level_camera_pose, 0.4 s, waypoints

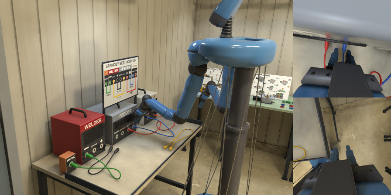R 509 731 2193, -30 94 17, 49 0 87, 26. L -59 769 1867, -34 92 21, 53 0 85, 26. Base. Camera 1713, 1 29 96, 100 -3 0
R627683798470594517549500587026 L485692717466592521553500585026 B500500500

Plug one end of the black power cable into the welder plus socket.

R627683798470594516549500587026 L473692695472592529572500570039 B499500500
